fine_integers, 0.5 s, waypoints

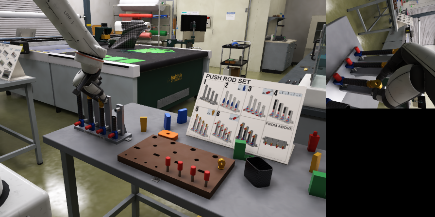R 631 218 150, 64 1 -77, 1 100 2, 8, tips 21 45 176, 22 85 178, 9 64 89, -15 61 80, -31 60 72. Base. Camera -53 -539 462, 79 51 -33, 55 -83 2
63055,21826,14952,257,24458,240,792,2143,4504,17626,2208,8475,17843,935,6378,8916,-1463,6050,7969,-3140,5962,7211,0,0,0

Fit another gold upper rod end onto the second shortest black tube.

63043,21838,14152,257,24451,247,914,2144,4361,17616,2211,8578,17846,926,6374,8898,-1463,6150,7869,-3079,5958,7194,-15,-23,-5
